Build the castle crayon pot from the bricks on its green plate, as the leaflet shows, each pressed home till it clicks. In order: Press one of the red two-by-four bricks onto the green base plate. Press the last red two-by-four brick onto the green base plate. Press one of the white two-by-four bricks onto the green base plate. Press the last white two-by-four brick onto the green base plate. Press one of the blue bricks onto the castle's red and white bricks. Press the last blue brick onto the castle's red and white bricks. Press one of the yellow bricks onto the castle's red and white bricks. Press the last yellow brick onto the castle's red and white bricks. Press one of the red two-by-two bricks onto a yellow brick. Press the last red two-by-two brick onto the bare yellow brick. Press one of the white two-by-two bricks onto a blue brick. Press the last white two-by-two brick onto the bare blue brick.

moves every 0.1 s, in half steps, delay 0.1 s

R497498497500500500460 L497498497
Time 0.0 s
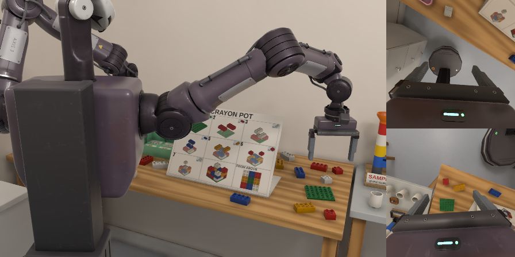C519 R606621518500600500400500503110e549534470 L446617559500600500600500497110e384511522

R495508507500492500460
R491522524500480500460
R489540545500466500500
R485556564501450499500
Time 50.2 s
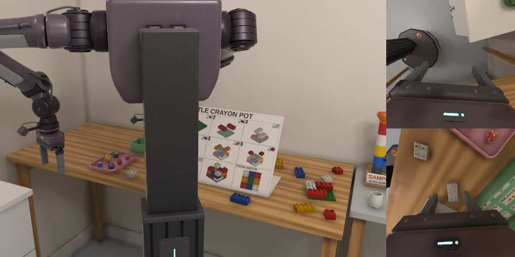C519 R464659620500600500481500598064e526552604 L382643549500600500430500572110e351529498

R503536505
R502546503
R502546503
R503536501
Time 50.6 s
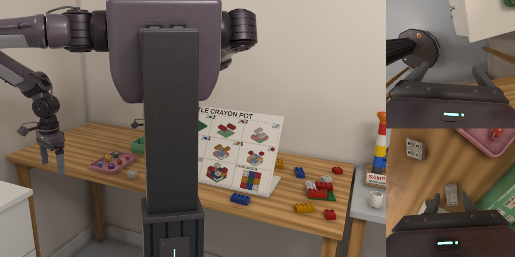C519 R464667621501600499481501598046e522557601 L382643549500600500430500572110e351529498

R503522498501500502474
R502510496
R502504499
hold
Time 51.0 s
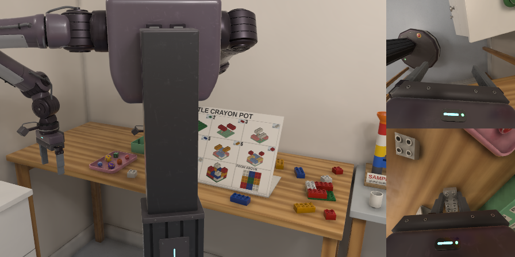C519 R464672621500600500481500598031e521559600 L382643549500600500430500572110e351529498

hold
R502480499500506500500
R501456497500514500500
R495432484500526500500
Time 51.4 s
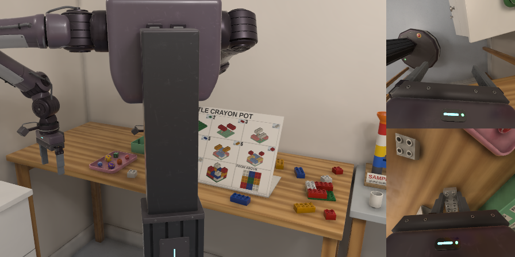C519 R464669621500600500485500599031e523557602 L382643549500600499430500572110e351529498

R486422464500536500500
R473430439500544500500
R471448419500550500500
R499464412500546500500
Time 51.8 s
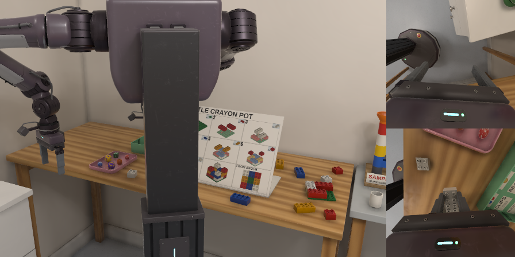C519 R459654611500600500514500599031e527555603 L382643549500600500430500572110e351529498

R535476414500540500500e539504503
R566484422500536500500e554494505
R582490431499534498500e561486506
R592496439497530499500e568482502
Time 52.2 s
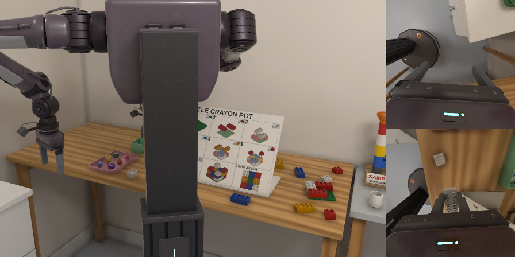C519 R468649594500600501543500590031e539554604 L382643549500600500430500572110e351529498

R595498444498526501500e578488494
R594500447500522500500
R594500447499520498500
R595500449499518498500
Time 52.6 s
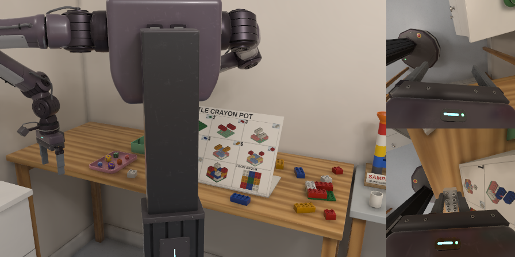C519 R489648581499600500560500580031e558552601 L382643549500600500430500572110e351529498

R595500449500518500500
R595500449500520500500e597498448
R595500449500520500500
R595500449500518500500
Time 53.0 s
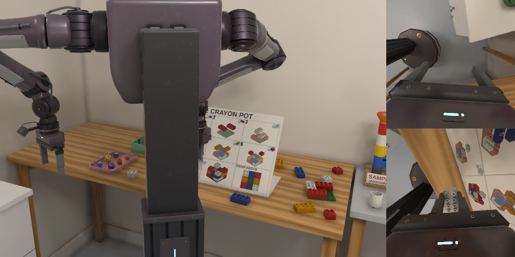C519 R512648569500600500573500568031e580551589 L382643549500600500430500572110e351529498

R595500449500518500500
R595500449500520500500
R595500449500520500500
R593500450500520500500
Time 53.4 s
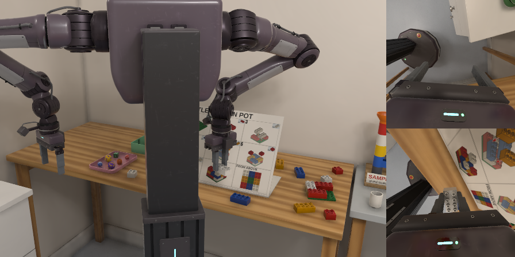C519 R531648559500600500581500558031e601541566 L382643549500600500430500572110e351529498

R593500450500520500500
R595500449500518500500
R594500451500518500500e514416394
R596500455500520500500e501420427
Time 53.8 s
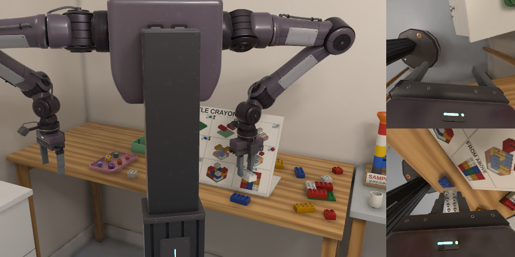C519 R552648548500600499589501545031e610524538 L383643549500600500430500572110e351529498

R598500458502522499500
R601502466502526499500
R604504476500528500500
R605506489500524500500e490470467
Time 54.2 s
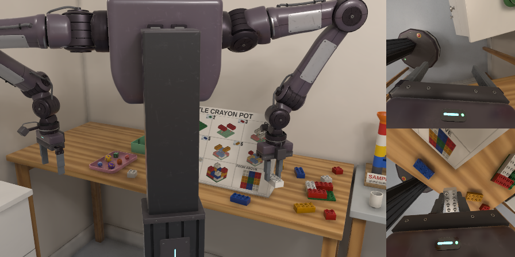C519 R577649539500600500597500526031e608510528 L382643549500600500430500572110e351529498

R603508502500518500500e493482476
R601512517500518500500e499494494
R598514533500518500500e503508501
R592514546500518500500e505518509
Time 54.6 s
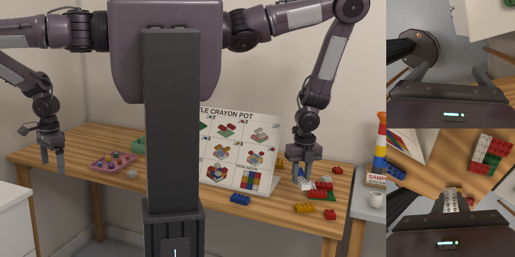C519 R597651542499600500599501513031e608509525 L383643549500600500430500572110e351529498

R590514554499520498500e507524517
R586514556499520498500e508528521
R584516555502520499500
R569524546502520499500
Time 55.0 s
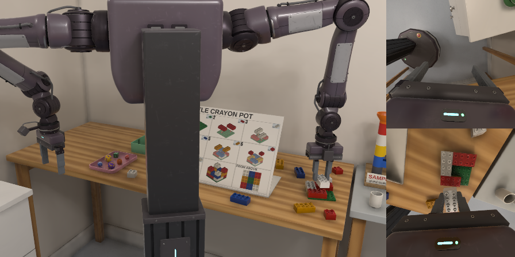C519 R617655554499600500600501498031e609515530 L383643549500600500430500572110e351529498

R550532531499520498500
R526532517499514498500
R509524507502508499500
R502512499502504499500
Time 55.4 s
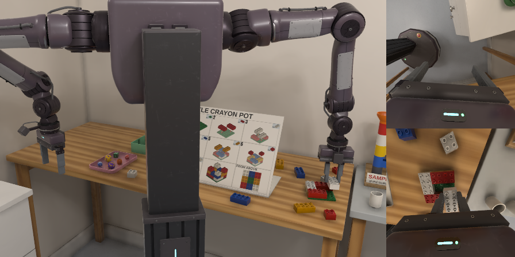C519 R627661561500600499599500485031e610522537 L383643549500600500430500572110e351529498

hold
hold
hold
hold
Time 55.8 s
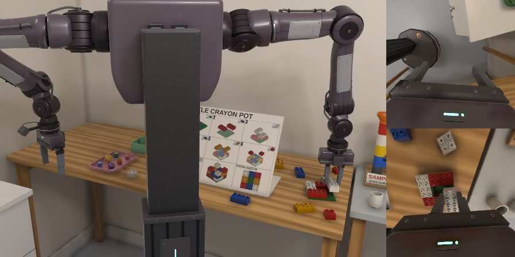C519 R627662560500600500599500484031e610522537 L383643549500600500430500572110e351529498

hold
R496498498
R495498499
hold
hold
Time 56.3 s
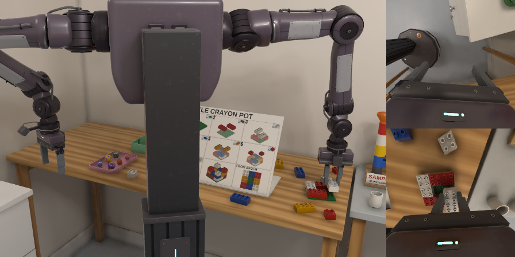C519 R626662560500600500599500484031e610522537 L383643549500600500430500572110e351529498

R499510498
R497520499
R497522502
R497520502
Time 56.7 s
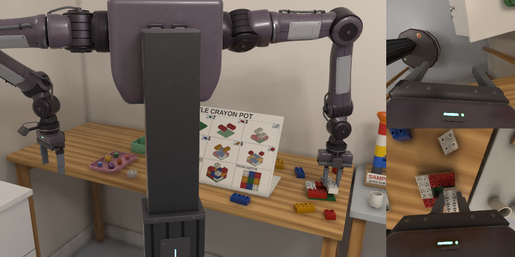C519 R626665561500600500599500484031e610525540 L383643549500600500430500572110e351529498

R497514499
R496510498
R499508498
R499508498
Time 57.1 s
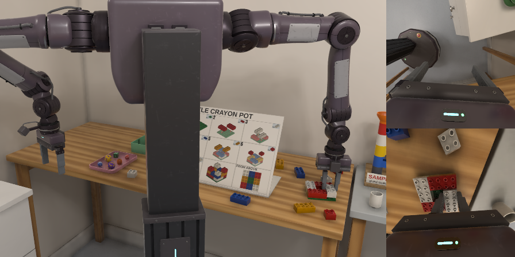C519 R625669561500600500599500484031e610527543 L383643549500600500430500572110e351529498

hold
hold
hold
R499502498500502500510
R499500498
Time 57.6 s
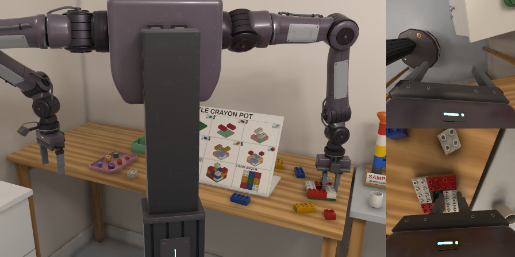C519 R625669561500600500599500484031e610528543 L383643549500600500430500572110e351529498

hold
hold
hold
hold
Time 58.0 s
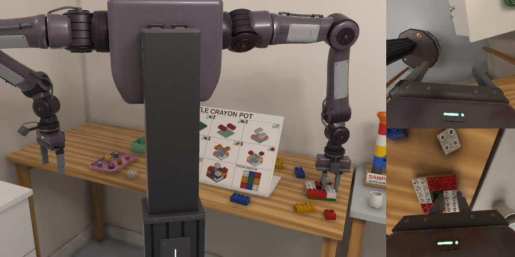C519 R625669561500600500599500483041e610528543 L383643549500600500430500572110e351529498

hold
R501494497
R499478498
R498464497501498502485
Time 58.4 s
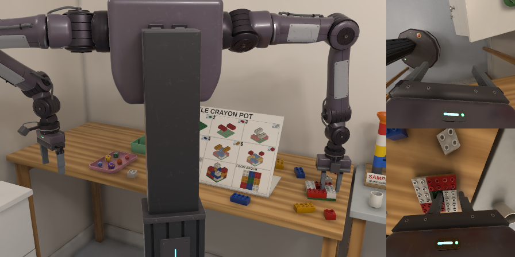C519 R625668561500600500599500483041e610526541 L383643549500600500430500572110e351529498

R496474486
R496492477500500500500
R497500483
hold
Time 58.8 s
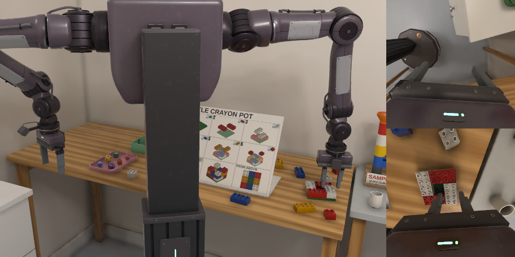C519 R625664558499600500599501484032e610523538 L383643549500600500430500572110e351529498

hold
R499498498500500500488
hold
hold
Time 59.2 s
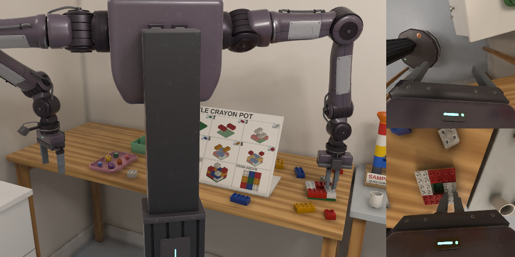C519 R625664558499600500599501484014e610523538 L383643549500600500430500572110e351529498

hold
R501502497
R501508497
R499510498
R497510499
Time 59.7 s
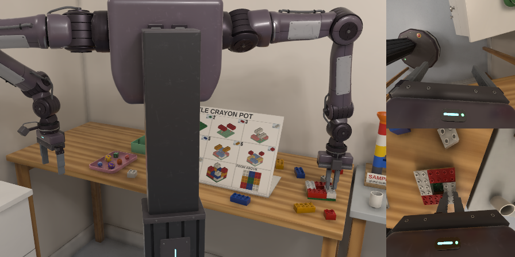C519 R625666558500600500599500484014e610524539 L383643549500600500430500572110e351529498

R497514499
R497520499
R497522499
hold
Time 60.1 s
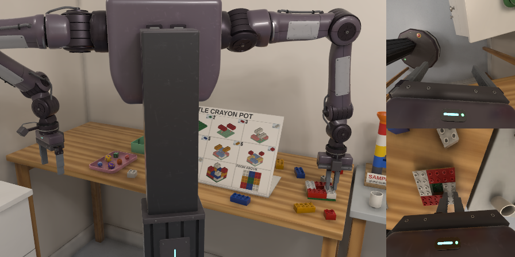C519 R625666558500600500599500484014e610525540 L382643549500600500430500572110e351529498

hold
R497504499
R497492499
R500472500
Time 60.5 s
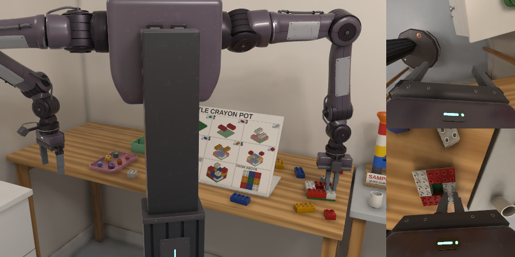C519 R625666558500600500599500484014e610524539 L383643549500600499430500572110e351529498

R498454501500500500540
R491444517500500500540
R482446541500498500540
R477472567500496500540
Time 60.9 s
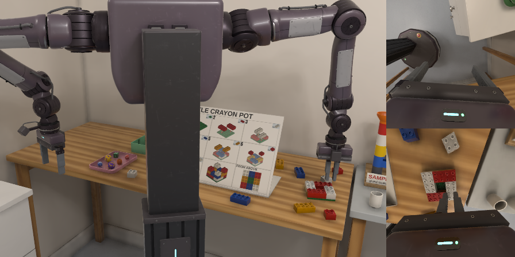C519 R623655563500600500599500484023e610517533 L383643549500600500430500572110e351529498

R474500585500496500540
R469512593500496500527
R469512593500496500500
R468512588500494500500
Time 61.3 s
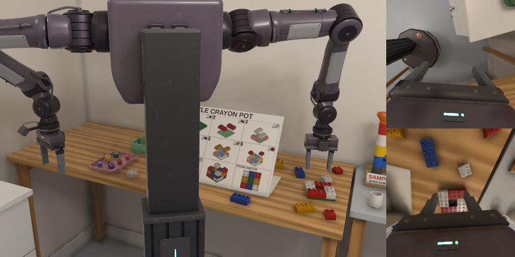C519 R617656583499600500599500488065e610524541 L383643550500600499430500572110e351529498

R471510584502494499500
R473508576502496499500
R478508562500498500500
R485506541500498500500
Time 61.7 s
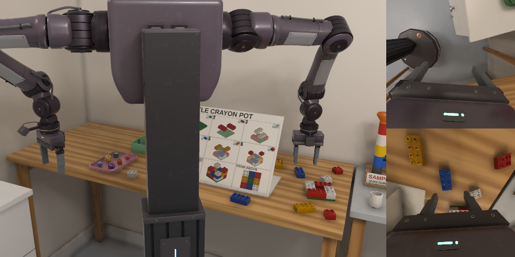C519 R611659600500600500600500491065e608532551 L383643549500600500430500572110e351529498

R491502524
R496498509
hold
R499498498
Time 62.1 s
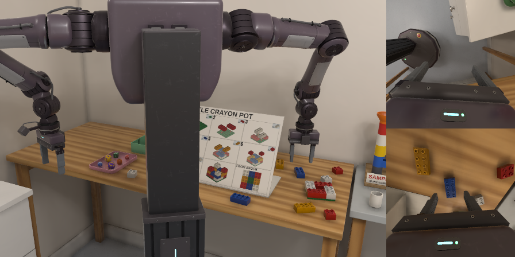C519 R610659603500600500600500492065e608534553 L383643549500600500430500572110e351529498

hold
R499502498500500500482
R497518499
R498536501
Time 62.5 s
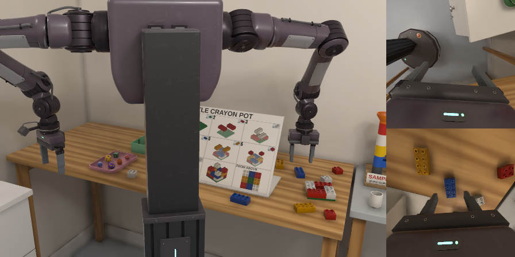C519 R610662604500600500600500492065e607535554 L383643549500600500430500572110e351529498

R500544500
R499546498e487524529
R499536498
R500522500502498499474
